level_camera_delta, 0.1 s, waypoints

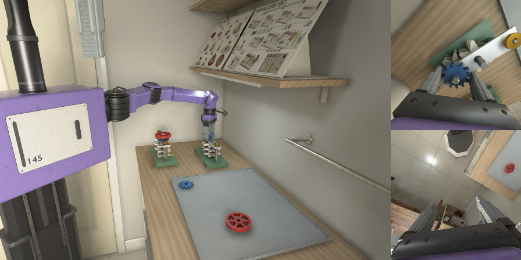R -148 -9 240, 0 100 0, 55 0 84, 94. L 84 430 1263, 1 100 1, -49 1 -87, 65. Base. Camera 572, 0 30 95, 100 -1 0

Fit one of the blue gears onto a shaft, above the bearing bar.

R500500500 L500505500500501500511
